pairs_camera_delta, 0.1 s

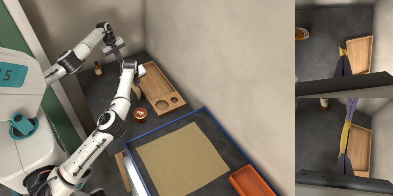R -63 -79 1181, 6 24 97, 86 -51 7, 2. L -148 -206 1286, 32 63 71, 85 -52 7, 2. Camera 1014, -1 -62 -79

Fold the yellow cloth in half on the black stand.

R: position x=-16 y=+28 z=+22 rotation rx=-1.8 ry=-2.4 rz=+1.9 grip=+3 | L: position x=-16 y=+28 z=+22 rotation rx=-1.8 ry=-2.4 rz=+1.9 grip=-2
